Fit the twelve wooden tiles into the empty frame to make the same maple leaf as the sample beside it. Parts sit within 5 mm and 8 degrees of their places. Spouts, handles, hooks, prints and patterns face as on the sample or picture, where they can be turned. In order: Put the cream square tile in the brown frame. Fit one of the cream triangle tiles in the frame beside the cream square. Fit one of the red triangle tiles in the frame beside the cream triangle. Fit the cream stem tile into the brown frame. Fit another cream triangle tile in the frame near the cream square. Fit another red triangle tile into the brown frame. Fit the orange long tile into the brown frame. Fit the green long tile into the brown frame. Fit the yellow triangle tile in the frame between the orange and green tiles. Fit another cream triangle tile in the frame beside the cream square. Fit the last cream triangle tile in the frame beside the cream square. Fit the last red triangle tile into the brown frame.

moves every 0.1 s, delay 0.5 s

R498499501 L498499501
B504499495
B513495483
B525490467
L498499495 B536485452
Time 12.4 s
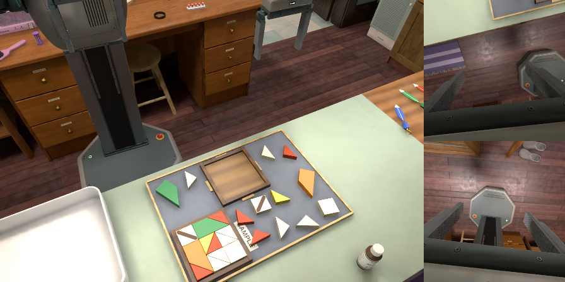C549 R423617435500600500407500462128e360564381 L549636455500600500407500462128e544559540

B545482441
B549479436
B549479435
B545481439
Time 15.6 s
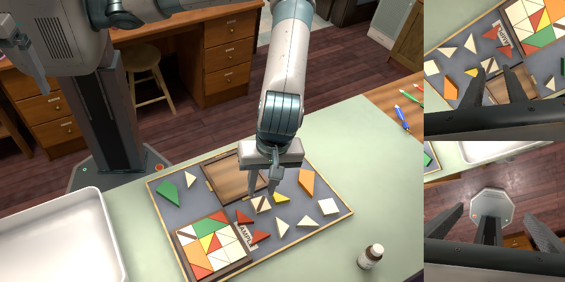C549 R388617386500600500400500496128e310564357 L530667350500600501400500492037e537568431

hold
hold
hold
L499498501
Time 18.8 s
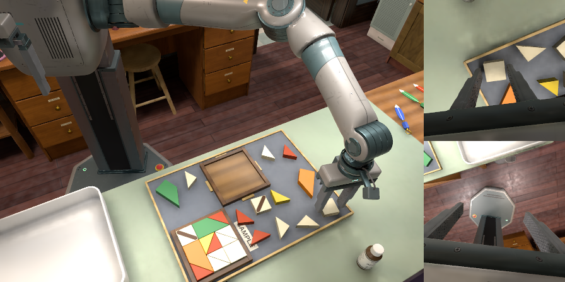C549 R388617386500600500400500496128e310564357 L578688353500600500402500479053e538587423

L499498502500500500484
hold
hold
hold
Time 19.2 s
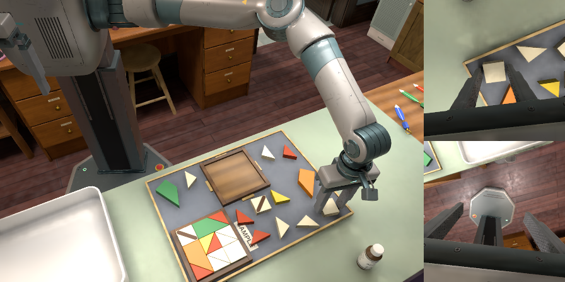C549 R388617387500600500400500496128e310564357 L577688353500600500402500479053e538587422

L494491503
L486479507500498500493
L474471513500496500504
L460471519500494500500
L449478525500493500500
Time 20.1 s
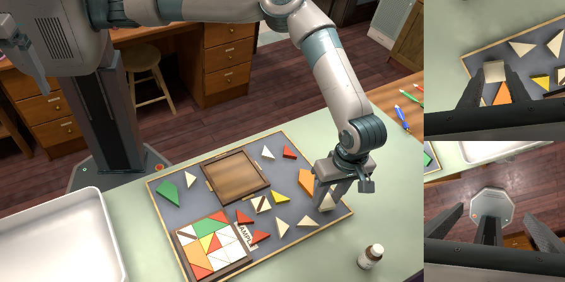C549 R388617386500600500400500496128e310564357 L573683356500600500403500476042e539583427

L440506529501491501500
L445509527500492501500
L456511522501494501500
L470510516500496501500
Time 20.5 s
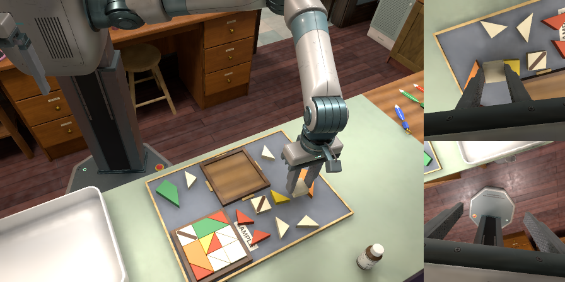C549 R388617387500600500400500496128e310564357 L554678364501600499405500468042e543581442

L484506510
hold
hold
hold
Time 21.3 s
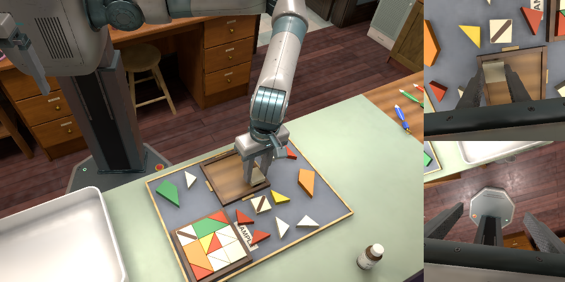C549 R388617386500600500400500496128e310564357 L530683375500600500410500456042e546591455

hold
hold
L499498502500500499500
L499498502
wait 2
L500500502
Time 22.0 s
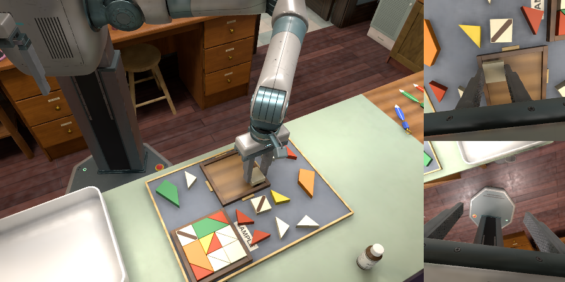C549 R388617387500600500400500496128e310564357 L530683375500600500410499456042e546591455

L500501502
L500504502
L500506502
L501506502
L502505502
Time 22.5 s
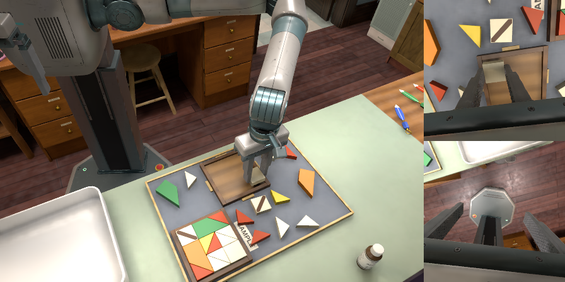C549 R388617387500600500400500496128e310564357 L530683375500600500410500456042e546591455

L501502501
hold
hold
hold
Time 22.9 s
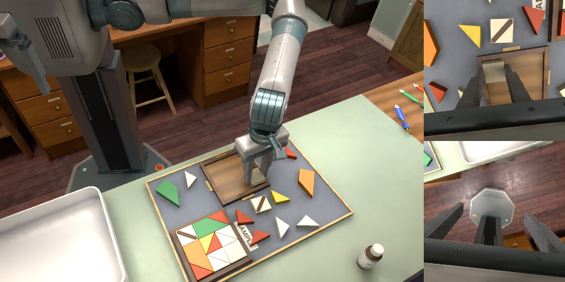C549 R388617387500600500400500496128e310564357 L530685375500600500410500456042e546592455

L500498502500500500510
L500498502500500500505
L500497501
L503486494500502500500
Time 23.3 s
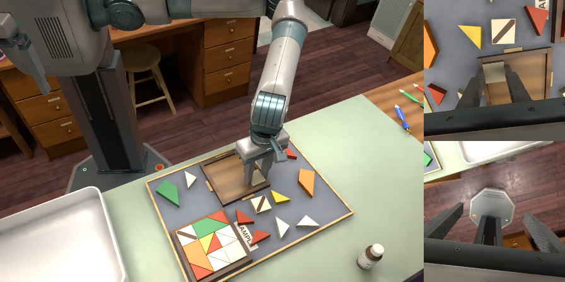C549 R388617387500600500400500496128e310564357 L530687375500600500410500456042e546593455

L507475485500505500500
L511474474500508500500e490455466
L514483464500511500500e484448451
L517493457500513500490e480454442
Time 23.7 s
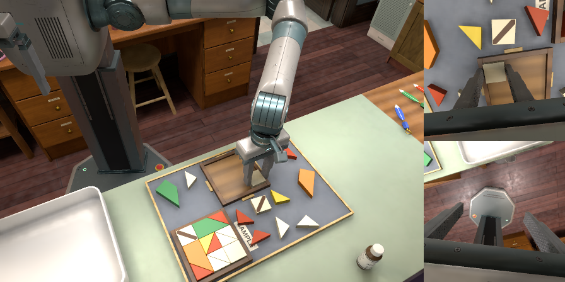C549 R388617387500600500400500496128e310564357 L531687375500600500410500456047e546593455

L520497448499515500500e479473437
L523499443499516500500
L523501442499516500500
L520505449499515500500
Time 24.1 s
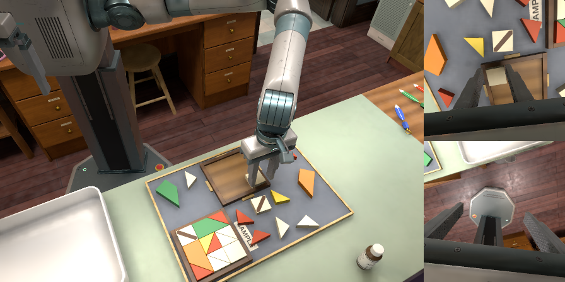C549 R388617387500600500400500496128e310564357 L534680369500600500408500461047e545586450

L513513465499511499500
L507519481
L503519493
L501515499
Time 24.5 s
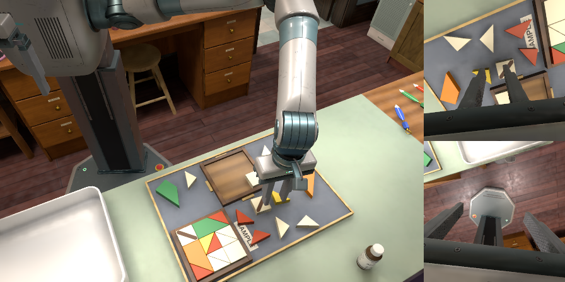C549 R388617386500600500400500496128e310564357 L541680352500600501402500478037e538574430

L500508501499500500500
hold
hold
hold
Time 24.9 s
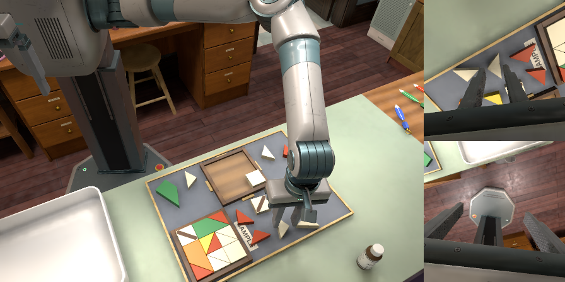C549 R388617386500600500400500496128e310564357 L545685339500600501401500490037e533577415

L499499502500500500487
hold
hold
hold
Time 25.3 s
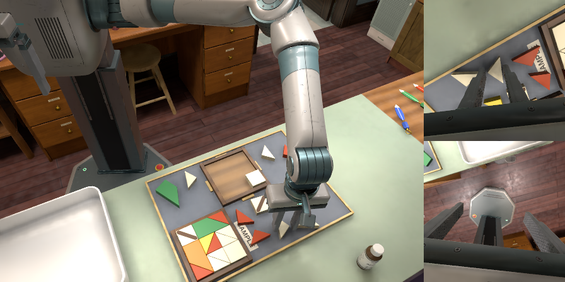C549 R388617387500600500400500496128e310564357 L545688339500600500400500490037e533579413

L499498501
hold
L498495502500502500500
L495484506500509500492
L490472511500519500500
L483467518499534500500
L477471524500547499500
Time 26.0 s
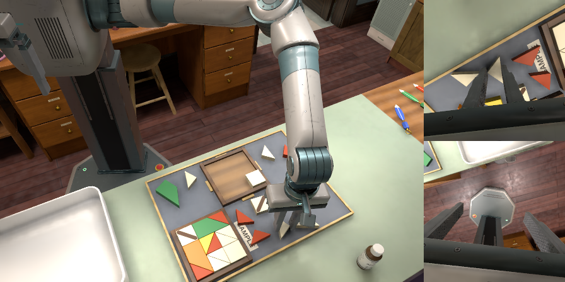C549 R388617387500600500400500496128e310564357 L545688339500600500400500490029e533579414

L474481528500555500500
L473491529501558500500
L473497530501559500500
L472499530500559500500
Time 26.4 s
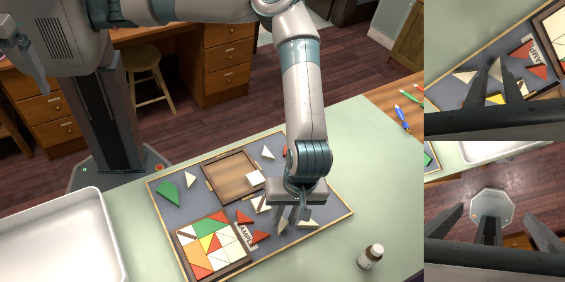C549 R388617386500600500400500496128e310564357 L544683341500600500400500503028e534578416

L472499530500559500500
L472499530500558500500
L472502530500558500500
L473506528500556500500
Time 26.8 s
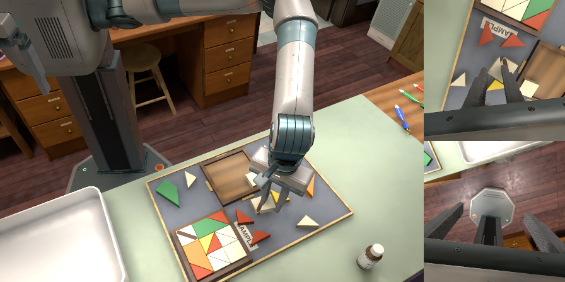C549 R388617387500600500400500496128e310564357 L536677350500600500421500561028e538576428

L478510523501546501500
L484510517501533501500
L491507510501519500500
L495503505
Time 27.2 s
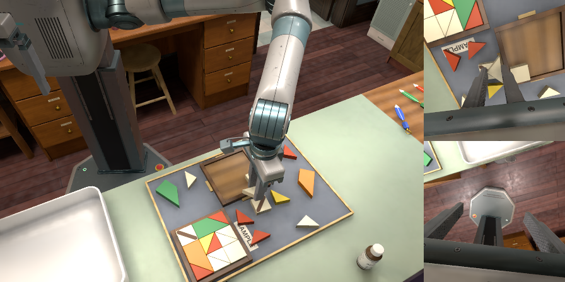C549 R388617387500600500400500496128e310564357 L526677360501600500478501597028e542580438

hold
hold
hold
hold
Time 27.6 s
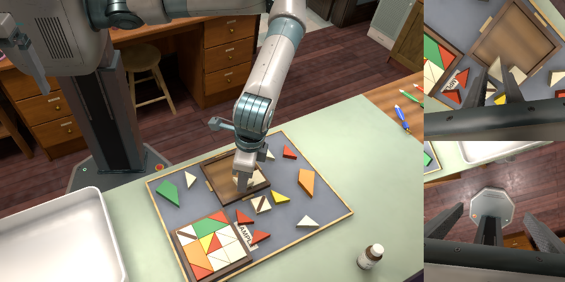C549 R388617387500600500400500496128e310564357 L520681367500600500528500596028e544585443

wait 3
L499501500
L499504500
L499508500
L500511501
L500510500
L501508500499500500500
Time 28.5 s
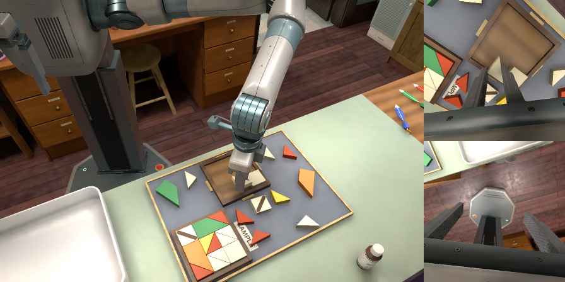C549 R388617387500600500400500496128e310564357 L519681367500600500533499595028e544585443

hold
hold
hold
hold
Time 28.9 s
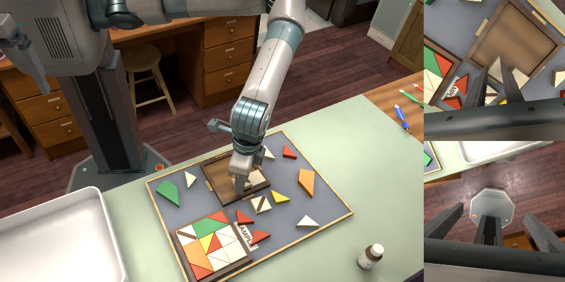C549 R388617387500600500400500496128e310564357 L519684367500600501532499595028e543585442

L499499501500500500510
L499499501500500500506
hold
hold
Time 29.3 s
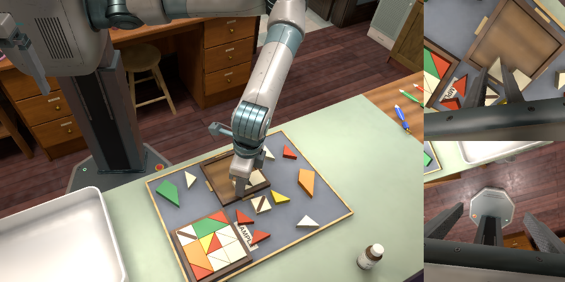C549 R388617387500600500400500496128e310564357 L520686366500600500532500595028e543585441

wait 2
L499492501
L499482501
L498478491500493500500
L496483473500482500500e489478469
L494491455500471500512e480471445
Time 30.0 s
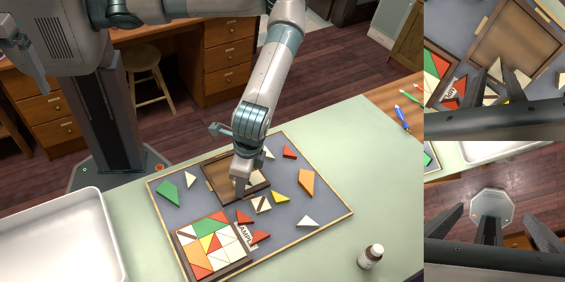C549 R388617387500600500400500496128e310564357 L520686366500600500532500595034e543585441

L493497444500465500500
L493499451500470500500
L495499470500481500500
L497504489
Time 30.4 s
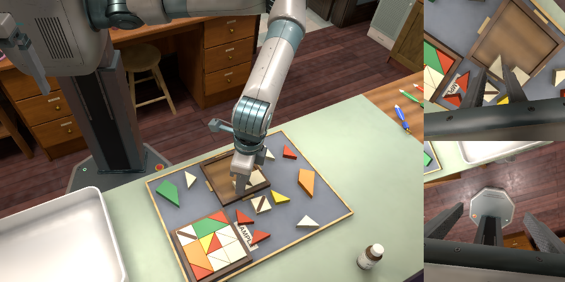C549 R388617387500600500400500496128e310564357 L520682365500600500529500596034e543584442

L499513500
L500519502
L499519501
L499513500
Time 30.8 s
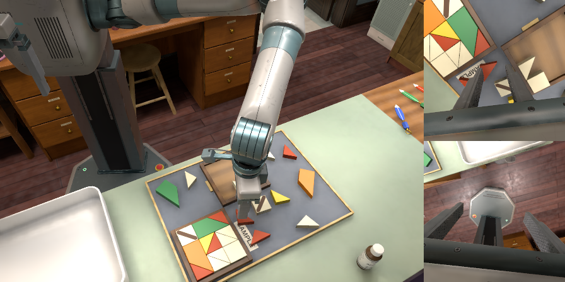C549 R388617386500600500400500496128e310564357 L518681350500600501497499600046e536575424

hold
L499501502
hold
hold
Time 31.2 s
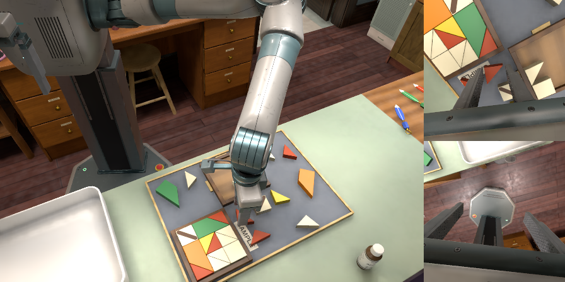C549 R388617387500600500400500496128e310564357 L518684347500600501489499599046e535575419

hold
L499499500499500500489
hold
hold
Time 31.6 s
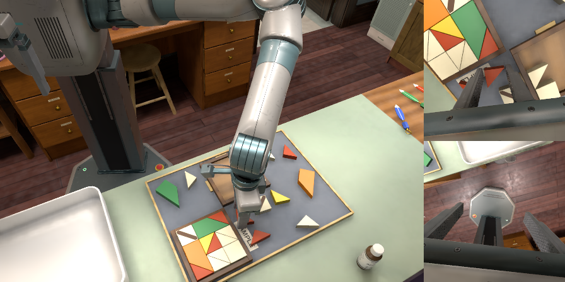C549 R388617386500600500400500496128e310564357 L518688347500600501489499599046e534577418

hold
L499497503500499500492
L495486509500495500500
L489474519500490500500
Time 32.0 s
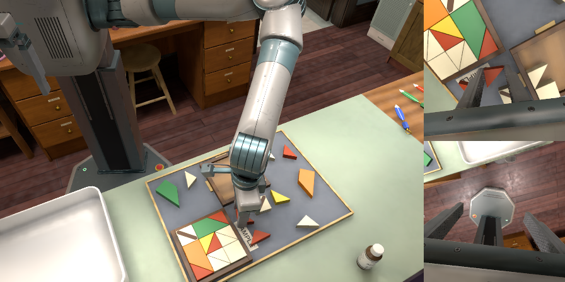C549 R388617387500600500400500496128e310564357 L518688347500600500489500599041e534577418

L480471533500482500500
L474477544501476500500
L475491543501477500500
L480501534501481500500
L488505521501489500500
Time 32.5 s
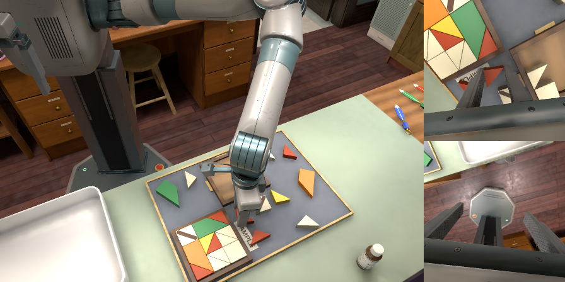C549 R388617386500600500400500496128e310564357 L518688347500600500489500599041e535576419

hold
hold
L499499502
hold
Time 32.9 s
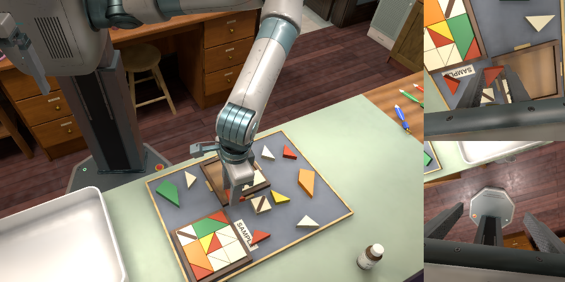C549 R388617387500600500400500496128e310564357 L511680357500600499468501595041e539574431

R499499502
L499500501
L499502501
L499506501
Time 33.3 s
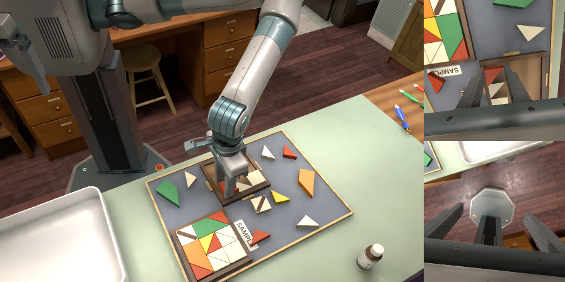C549 R388617386500600500400500496128e310564357 L508681364500600500456500590041e540575433

L499510501
L499512501
L498510500
L498506500
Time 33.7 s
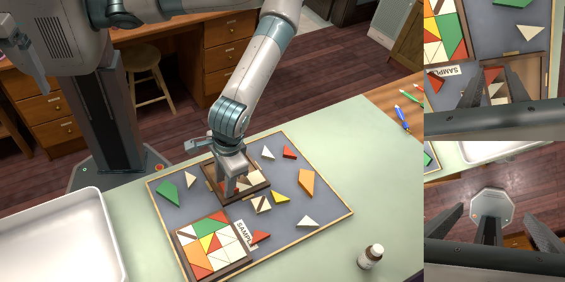C549 R388617387500600500400500496128e310564357 L508681364500600500456500590041e540575433

hold
hold
hold
L499499501500500500510
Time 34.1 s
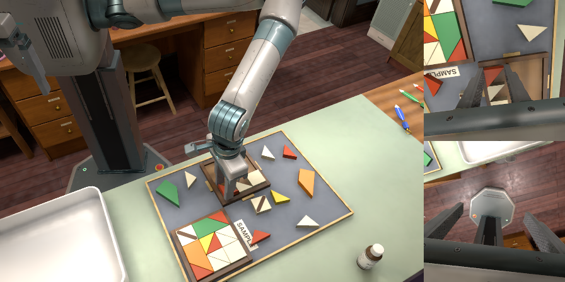C549 R388617387500600500400500496128e310564357 L508684364500600500456500590041e539576432

L499499501500500500505
hold
hold
hold
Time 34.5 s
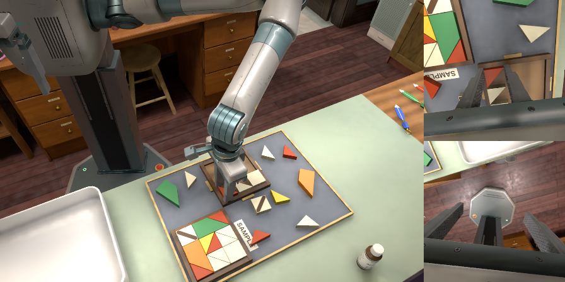C549 R388617387500600500400500496128e310564357 L507686364500600500457500590041e539576431

hold
L500493501
L502481500
L512477496500502500500e503500510
